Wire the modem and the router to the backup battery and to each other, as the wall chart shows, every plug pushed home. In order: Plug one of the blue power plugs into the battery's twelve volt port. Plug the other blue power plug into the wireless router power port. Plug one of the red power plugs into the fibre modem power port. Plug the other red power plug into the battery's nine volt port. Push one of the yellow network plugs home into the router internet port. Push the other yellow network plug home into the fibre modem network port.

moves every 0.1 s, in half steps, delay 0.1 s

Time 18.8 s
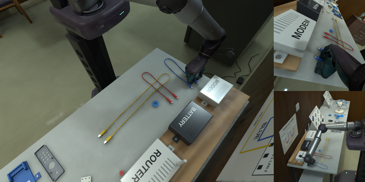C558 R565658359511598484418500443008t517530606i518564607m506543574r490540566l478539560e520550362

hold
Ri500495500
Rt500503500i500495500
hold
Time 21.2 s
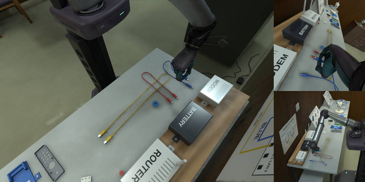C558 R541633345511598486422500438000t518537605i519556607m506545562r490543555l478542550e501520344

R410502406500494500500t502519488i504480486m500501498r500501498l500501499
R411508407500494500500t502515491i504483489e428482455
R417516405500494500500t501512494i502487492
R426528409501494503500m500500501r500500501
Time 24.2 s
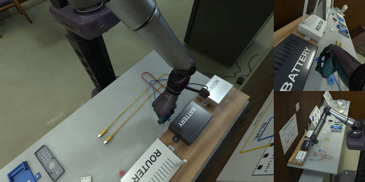C558 R521645303511599487425500433000t518536605i519556607m506545562r490544555l478542550e482523328

R510498494
R509498495t502514492i503485490l500500501
Rt503517490i504483488
Rt504520487i505480485
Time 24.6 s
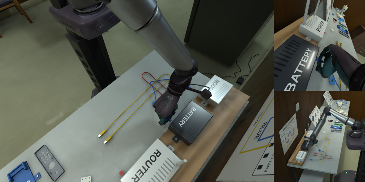C558 R522645302511599487425500433000t517537605i519556607m506545562r490544555l478542551e482524328

Rt504522485i505478482
Rt505525483i506476480
Rt505527480i507474477
R506496496
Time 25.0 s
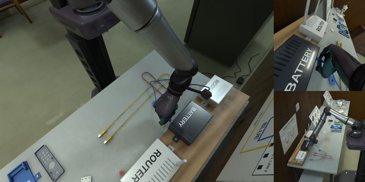C558 R522645302511599487425500433000t517537605i519556607m506545562r490544555l478542551e482524329

R509496495
R512496494t506526481
R514496493
R517494493
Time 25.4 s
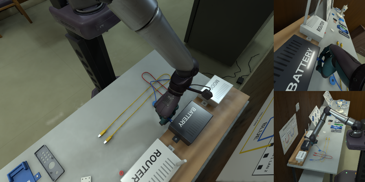C558 R522645302511599487425500434000t517538605i519557607m506545562r490544555l478542551e483524329

R518494491
R520494490
R520496490t506525480
R519498493
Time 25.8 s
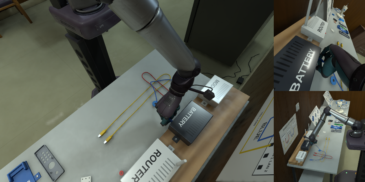C558 R524644301511599487425500434000t516539605i518558607m506545562r490544555l478542551e483525329

hold
R509498495
R499498497
R492500498
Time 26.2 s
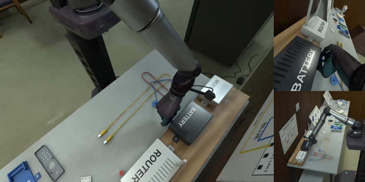C558 R524644301511599487425500434000t515540604i518558607m506545562r490544555l478542551e483525329

R491500500
R491500500
hold
hold
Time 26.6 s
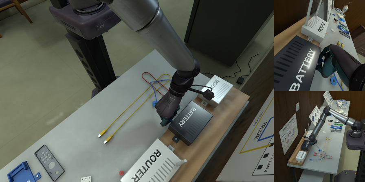C558 R523644301512599487426500433000t517539604i518558607m506545562r490544555l478542551e483524329

Rt504520486i505478485
Rt501507496i502491496
Rt500499500i500501500
Rt500497500i499503500
Rt500496500i499505500
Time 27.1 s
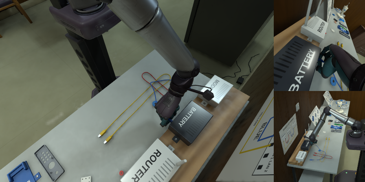C558 R523644300511599487426500433000t516536605i519558607m506545562r490544555l478542551e482524329

Rt501493501i499507500m500499505r500498504l501498504
Rt501493501i499504500m500499506l500499503
Rt501496501m500500506r500498506l501498505
R499496502t500499501m500500506l500500503
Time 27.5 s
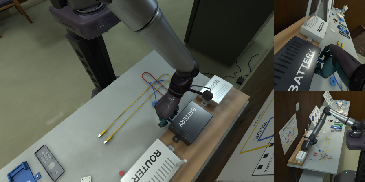C558 R523644300511599487425500433010t517529606i518565607m506544567r490542559l478540554e482524328

R496484505t500501501m500500506r500500504l500500503
R493468510r500500502l500500502
R495454520r500500502
R503448535500498500500r500500502l501500501
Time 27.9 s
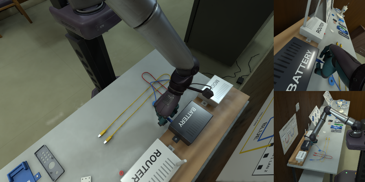C558 R522641301511599487425500433010t517529607i518565607m506544574r490541564l478540558e482522329

R519456558500494500500l501500501
R534468578500490500500r500499501e521480521
R548480594500488500500r500499501l500499501
R556486602498488499500
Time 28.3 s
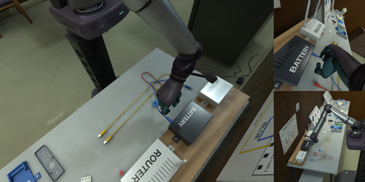C558 R526634312512599488428500431009t517529607i518565607m506544574r490541566l479540559e482516332

R561490609499486497500
R562494611499486497500
R560502611501484498500
R560512606500486500500
